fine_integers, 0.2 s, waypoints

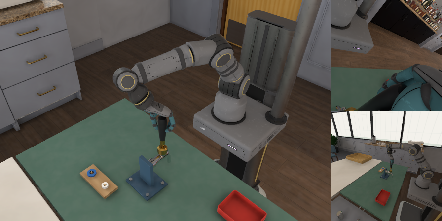R 444 -10 223, 0 0 -100, -61 79 0, 20, tips 12 22 105, 20 55 106, 5 55 105. Base. Camera 943 517 899, -54 -55 -64, -72 70 0
44413,-984,22301,-10212,29699,6,2031,1194,2239,10450,2030,5543,10562,493,5519,10530,0,0,0

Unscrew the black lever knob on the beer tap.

44308,-942,22446,-10352,29659,-1,528,1195,3137,10251,1930,5041,10462,493,5116,10429,14,-17,-2
